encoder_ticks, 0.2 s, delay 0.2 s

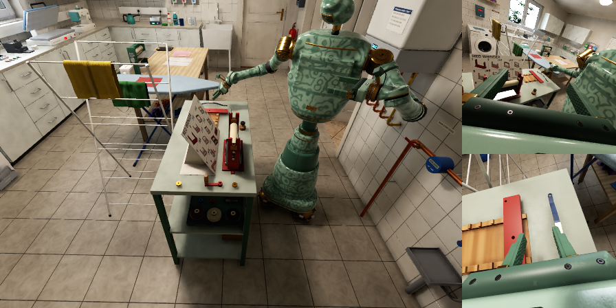R joints -48 22 55 98 46 -46 -142, 81 -725 99, 32 -61 -72, -88 -48 1, 49. L joints 58 41 -36 96 -67 86 -77, 438 103 494, -21 -98 -7, -98 20 9, 110. Torso joints 441. Base. Camera 1402 141 834, -68 -36 -64, -49 87 2
1497,2304,2678,3165,2569,1522,433,49,2710,2511,1643,3135,1288,3024,1171,110,441,0,0,2048

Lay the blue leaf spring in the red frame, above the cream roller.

1470,2360,2637,2991,2655,1688,292,49,2708,2511,1643,3135,1289,3024,1169,110,442,0,0,2048
